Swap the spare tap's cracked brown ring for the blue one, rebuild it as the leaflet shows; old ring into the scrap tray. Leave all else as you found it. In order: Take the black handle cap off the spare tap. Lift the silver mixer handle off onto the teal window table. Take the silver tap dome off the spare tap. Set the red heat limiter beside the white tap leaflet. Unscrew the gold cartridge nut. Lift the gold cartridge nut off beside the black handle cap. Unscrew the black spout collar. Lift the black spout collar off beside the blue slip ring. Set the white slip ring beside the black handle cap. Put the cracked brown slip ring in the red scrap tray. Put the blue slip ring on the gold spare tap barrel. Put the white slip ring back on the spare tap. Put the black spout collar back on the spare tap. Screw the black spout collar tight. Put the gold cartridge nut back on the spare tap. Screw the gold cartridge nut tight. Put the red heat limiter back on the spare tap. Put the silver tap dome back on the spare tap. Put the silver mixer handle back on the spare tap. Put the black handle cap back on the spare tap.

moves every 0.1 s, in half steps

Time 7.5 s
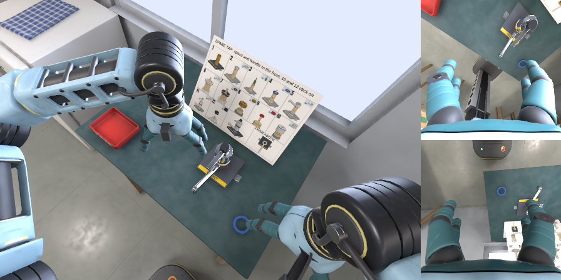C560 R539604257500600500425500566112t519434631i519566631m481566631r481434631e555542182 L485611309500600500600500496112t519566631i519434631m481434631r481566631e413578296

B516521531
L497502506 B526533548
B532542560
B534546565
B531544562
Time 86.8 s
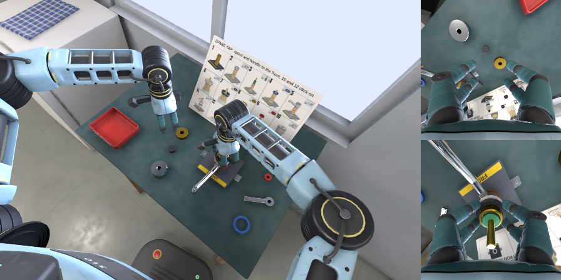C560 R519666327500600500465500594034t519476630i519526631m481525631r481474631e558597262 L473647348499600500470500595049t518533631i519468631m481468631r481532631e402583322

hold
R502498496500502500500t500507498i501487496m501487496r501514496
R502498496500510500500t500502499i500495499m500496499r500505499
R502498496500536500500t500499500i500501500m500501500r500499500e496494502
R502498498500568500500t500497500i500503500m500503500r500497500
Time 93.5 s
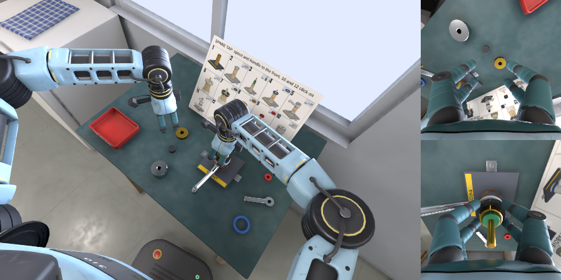C560 R519666328500600500550500587032t520476630i519524630m481526631r481475631e558596263 L473647348499600500470500595049t518533631i519468631m481468631r481532631e402582322

R502498496500348500500
R502498496500358500500
R502498496500396500500i501484495m501482494r501518494
R502498496500438500500
hold
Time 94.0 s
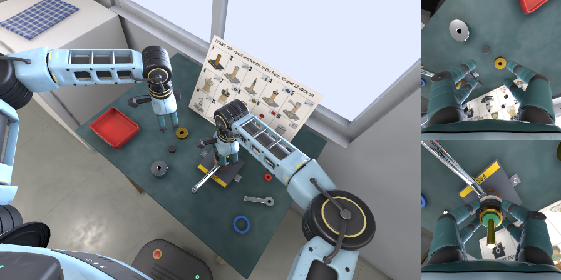C560 R519666327500600500469500595032t520476630i519524630m481526631r481475631e558596262 L473647348499600500470500595049t518533631i519468631m481468631r481532631e402583322

Rt499509498i501484496m501482495r501518495
Rt499505499i501490498m501488497r501512497
Ri501490497m501488497r501512496
Rt499504499i501492498m501490498r501509498
R502498498500502500500t500502499i500497499m500496499r500503499
R502498498500510500500t500499500i500501500m500501500r500499500
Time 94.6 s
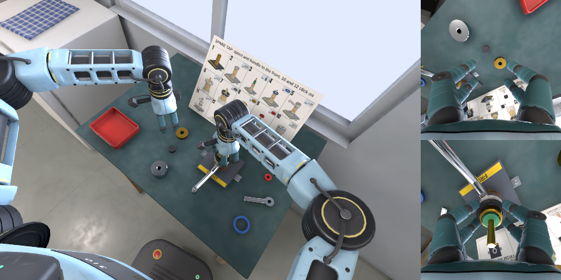C560 R519666327500600500466500594035t519475631i519525631m481527631r481474631e558596262 L473647348499600500470500595049t518533631i519468631m481468631r481532631e402583322

R502498498500534500500t500497500i500503500m500503500r500497500
R502498498500566500500t500496500i500504500m500504500r500496500
R502500498500602500500
R500500498500628500500m500501500
R500500496500646500500i500501500
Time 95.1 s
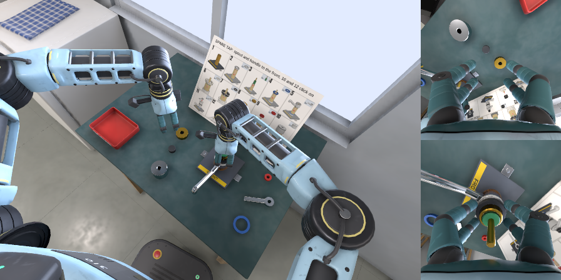C560 R519666327500600500519500598043t519470631i519529631m481531631r481470631e558596263 L473647348499600500470500595049t518533631i519468631m481468631r481532631e402583322

R500498496500652500500t500499500i500501500
R500498496502654500500i500501500e496488502
R500498498502656500500t499499500i500501500
R500498498502656500500
R500500498500656500500
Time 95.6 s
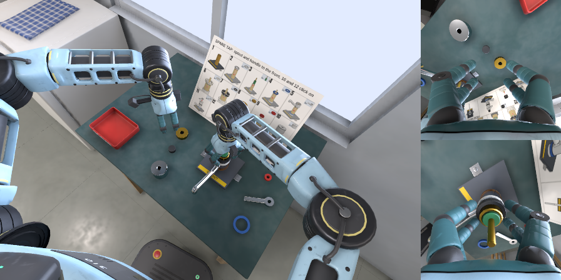C560 R519666327500600500594500533045t518469631i519530631m481531631r481470631e557595263 L473647348499600500470500595049t518533631i519468631m481468631r481532631e402583322

R500498496500656500500
R500498498500656500500
R500498498500656500500
R502498498500656500500
R502500496500656500500
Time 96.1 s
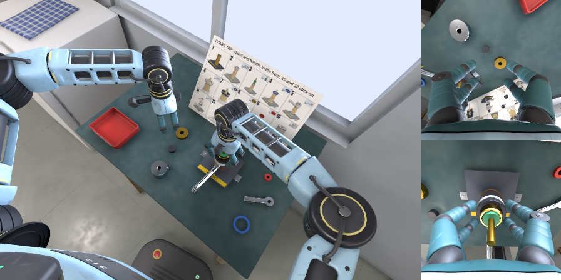C560 R519666328500600500576500435045t518469631i519530631m481531631r481470631e557594263 L473647348499600500470500595049t518533631i519468631m481468631r481532631e402583322

R502500496500652500500
R500500496500638500500
R500498498500618500500e494490503
R500498498500580500500
R500498498
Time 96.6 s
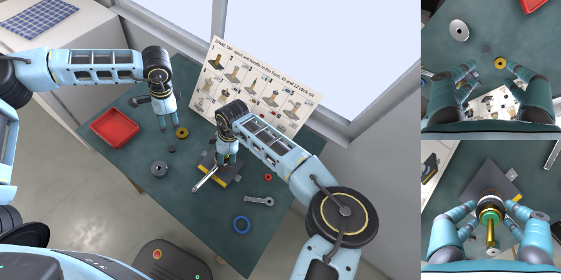C560 R519666327500600500506500400045t518469631i519530631m481531631r481470631e557592263 L473647348499600500470500595049t518533631i519468631m481468631r481532631e402583322

hold
hold
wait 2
R500498498500498500500t500504500i500496500m500495500r500504500
R500498498500490500500
R500498496500460500500t500504500i500495500m500495500r500505500
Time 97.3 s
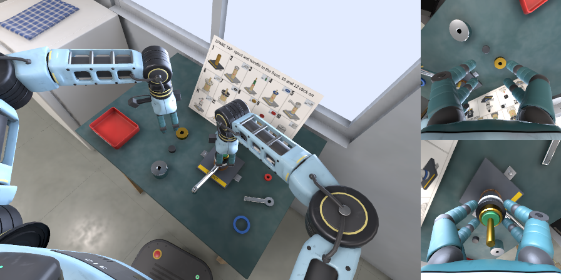C560 R519666327500600500503500400040t518472631i519528631m481528631r481472631e557592263 L473647348499600500470500595049t518533631i519468631m481468631r481532631e402583322

R500500496500426500500t500504500i500496500m500495500r500504500
R500500496502390500500t500499500i500500501m500499500r500500501
R502500496502366500500t500504500i500493499m500493499r500507499
R502498498502352500500t500509498i500486496m500487496r500514496
R500498498500348500500t500512497i500481494m500482495r500519494
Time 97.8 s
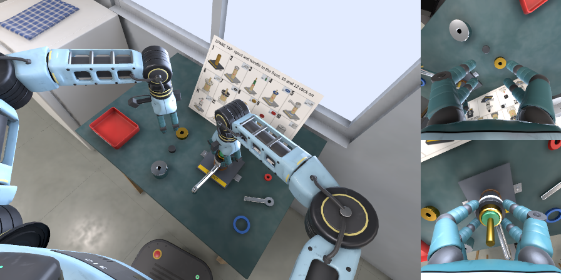C560 R519666327500600500565500424036t519474631i519526631m481525631r481473631e557593263 L473647348499600500470500595049t518533631i519468631m481468631r481532631e402583322

R500498498500346500500
R500498498500344500500
R500498498500344500500m500484495
R500498498500344500500e498500500
R500498498500344500500
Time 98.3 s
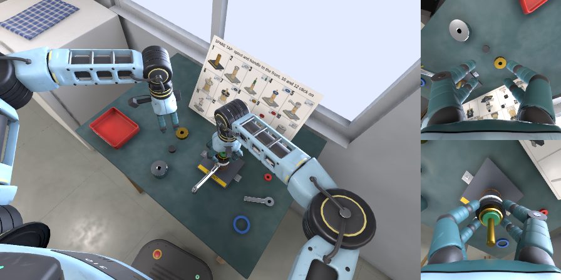C560 R519666327500600499599500517035t519475630i519526631m481524631r481474631e557595263 L473647348499600500470500595049t518533631i519468631m481468631r481532631e402583322

R500496498500344500500
R500496498500344500500
R500496496500344502500
R500494496500348502500
R500496496500356500500
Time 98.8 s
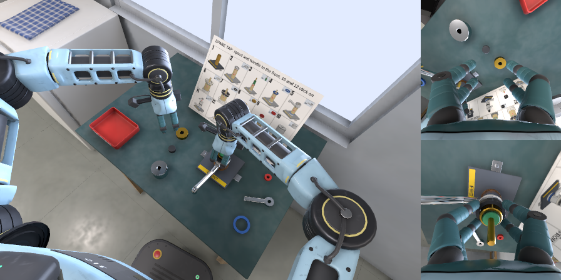C560 R519665327500600500535500594035t519475630i519526631m481524631r481474631e558596262 L473647348499600500470500595049t518533631i519468631m481468631r481532631e402583322

R500496496500380500500
R500498498500406500500
R500498498500440500500
hold
hold
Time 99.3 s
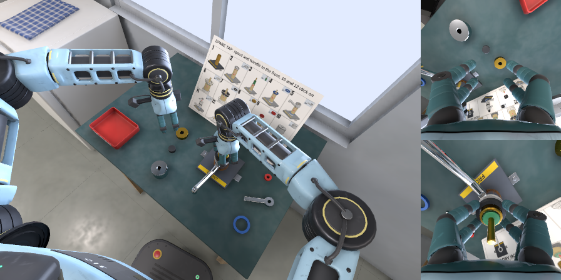C560 R519665327500600500475500597035t519475630i519526631m481524631r481474631e558596262 L473647348499600500470500595049t518533631i519468631m481468631r481532631e402583322

Rt500508498i500485496m500487496r500515496
Rt500506499i500488497m500490497r500512497
hold
R500494496
R500474496
R500446496
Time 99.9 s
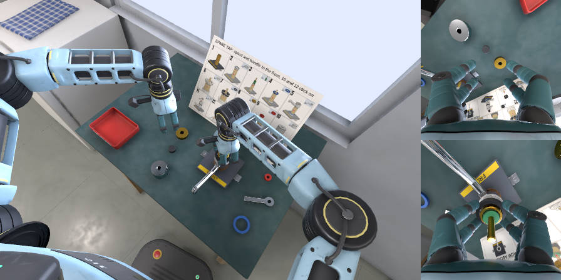C560 R519663327500600500473500596036t519474631i519526631m481525631r481474631e558596262 L473647348499600500470500595049t518533631i519468631m481468631r481532631e402583322

R500412498
R499390492500502500500 L500496496
R497386472500508500500t499508498i501487496m501488497 L505482493
R494398442500518500500t499509498i501485496m501487497r501515496 L517468490
R490428409500528500500t500510497i501483495m501485496r501517495e545454453 L542468479
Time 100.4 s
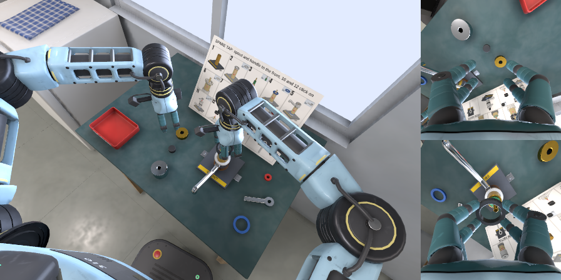C560 R519644323500600501478499598035t518474631i519526631m481525631r481474631e561588260 L474645347499600500470500595049t518533631i519468631m481468631r481532631e402582322

R489460380498538500500t500511497m501484495 L569476466
R488486365498544500500i501482495m501484495r501517495 L590488456
R485504357498546500500m501484495r501517495 L602494453e590492498
R485520357498546500500 L604498453e594492494
R483538361496544500500 L604500453
